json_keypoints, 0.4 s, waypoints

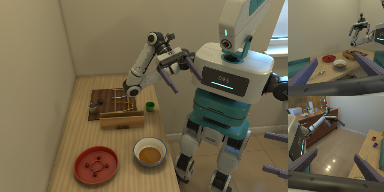R 270 -118 393, 28 82 -50, 92 -38 -10, 128. L 402 244 326, 16 -98 -7, -98 -17 11, 128. Base. Camera 1035 153 930, -66 -43 -61, -55 84 0
{"right": {"points": [236.2, -216.4, 452.7, 201.9, -90.2, 400.1, 338.3, -145.8, 385.8]}, "left": {"points": [382.9, 361.7, 334.3, 329.8, 231.1, 334.2, 474.7, 255.9, 317.6]}, "base": [0.0, 0.0, 0.000]}

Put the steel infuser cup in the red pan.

{"right": {"points": [237.3, -217.6, 452.5, 203.1, -91.4, 400.0, 339.5, -147.1, 385.7]}, "left": {"points": [384.1, 360.5, 334.2, 331.0, 229.9, 334.2, 475.9, 254.8, 317.4]}, "base": [0.1, 0.0, -0.108]}
